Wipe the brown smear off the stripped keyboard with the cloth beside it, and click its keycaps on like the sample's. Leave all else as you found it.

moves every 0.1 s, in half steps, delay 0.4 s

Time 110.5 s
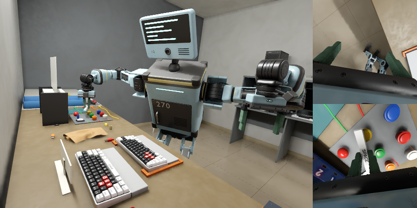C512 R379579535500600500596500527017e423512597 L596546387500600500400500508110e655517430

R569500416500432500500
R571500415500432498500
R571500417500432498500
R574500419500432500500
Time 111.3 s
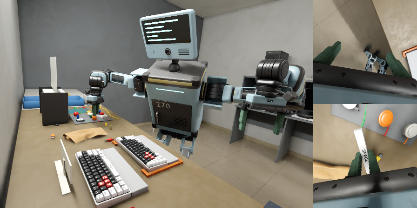C512 R410579497500600500525500597017e402518574 L596546387500600500400500508110e655517430

R579500424498436500500e487524370
R581500426500436500500e498524367
R583498425500434500500e510520365
R584500429500434500500
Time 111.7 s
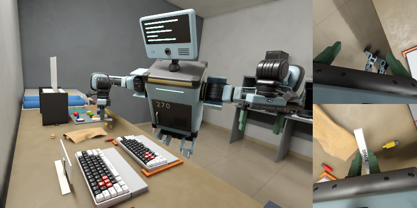C512 R427579480500600501473499596017e392526548 L596546387500600500400500508110e655517430

R584500431500434498500
R586500431500434498500
R588500431500434500500
R588500431498434500500
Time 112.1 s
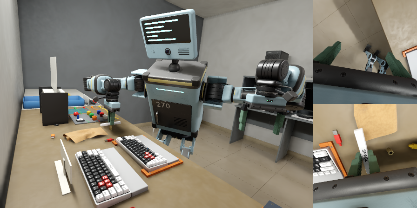C512 R445579463500600500430499572017e392531518 L596546387500600500400500508110e655517430

R588500433498434498500e563496404
R586500433500434498500
R584500433500432500500
R583508436498430500500
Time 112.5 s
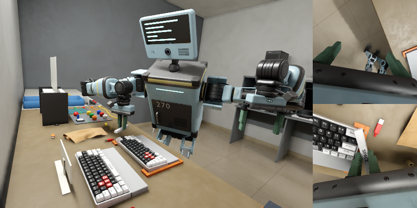C512 R464579448500600501404499529017e401535492 L596546387500600500400500508110e655517429

R577516439498432498500
R559524452498446498500
R539528467498462500500
R517520483500480500500
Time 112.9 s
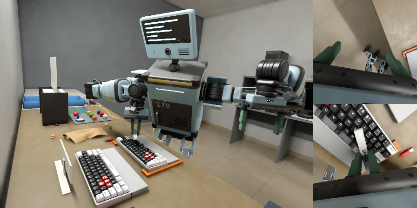C512 R483579433500600501403500478017e417534472 L596546387500600500400500508110e655517430

hold
hold
hold
R500500500
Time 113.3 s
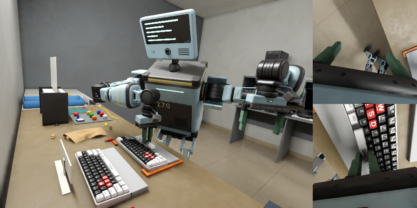C512 R497584423499600500420499440017e430535462 L596546387500600500400500508110e655517430

hold
R500504502
R503510504500502502500
R503514504
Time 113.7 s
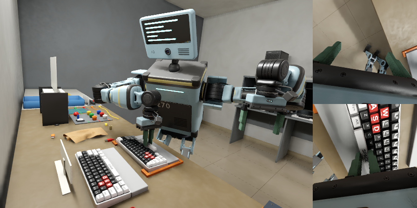C512 R497585422500600500422500438017e431535461 L596546387500600500400500508110e655517430

R502512502
R500508500500500500510
R500504500500500500505
hold
hold
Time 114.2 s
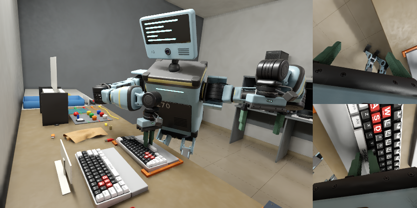C512 R498587423499600501421499439017e431536461 L596546387500600500400500508110e655517430

R500498500
R500492500499500496500
R500490500
hold
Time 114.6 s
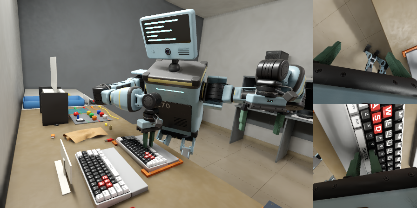C512 R498588423499600500421499439022e432537461 L596546387500600500400500508110e655517430

hold
hold
R500500500500500500478
hold
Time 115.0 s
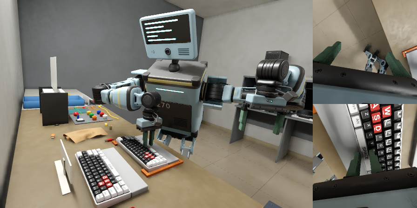C512 R498587423500600500421500439022e431537462 L596546387500600500400500508110e655517430

hold
hold
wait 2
R500502500
R500506500
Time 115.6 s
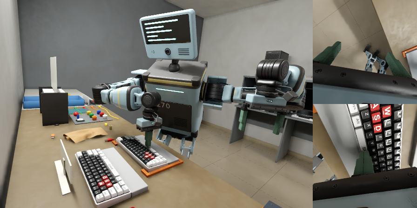C512 R498587423500600500421500439000e431537462 L596546387500600500400500508110e655517430

R502512500
R502518500
R502524502
R500532500500500500500
R500534500
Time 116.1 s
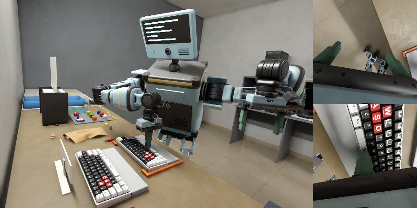C512 R498587423500600500421500439000e431537462 L596546387500600500400500508110e655517430

hold
hold
R500514500
R500492498502500498538
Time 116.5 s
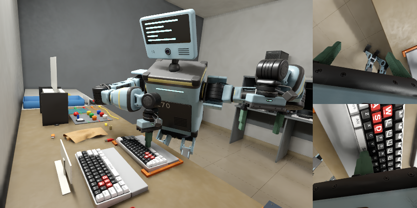C512 R498588423500600499421499439000e431537462 L596546387500600500400500508110e655517430

R499462482
R496434466498500500540
R495428456498500500540
R494434450500500500540
R495450458500500500540
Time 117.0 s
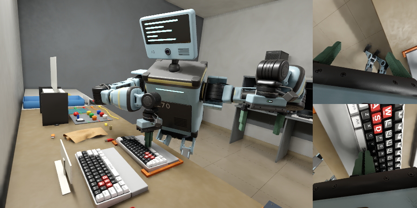C512 R498586422500600501421501439010e431537461 L596547386500600500400500508110e655517430

R497464470500500500540
R498482486500500500535
R499494496
hold
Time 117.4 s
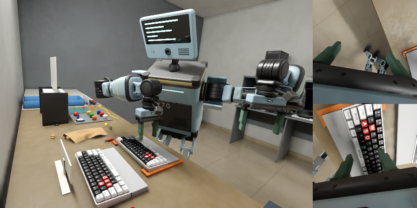C512 R497571412500600500421500439068e434528458 L596546387500600500400500508110e655517430

hold
hold
hold
hold
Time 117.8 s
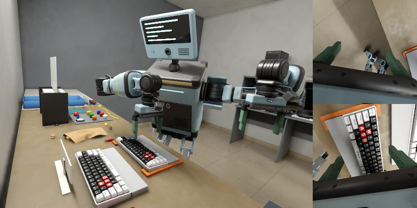C512 R496568409500600500421500439110e436525457 L596546387500600500400500508110e655517430

hold
hold
hold
hold
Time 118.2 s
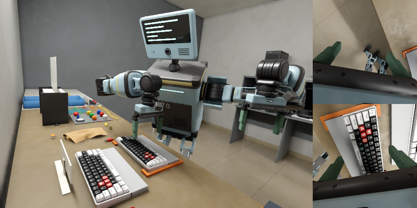C512 R496568409500600500421500439110e436525457 L596546387500600500400500508110e655517430

hold
hold
hold
hold
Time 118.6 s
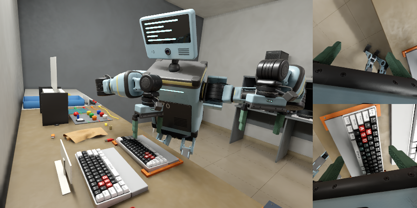C512 R496568409500600500421500439110e436525457 L596546387500600500400500508110e655517430

done
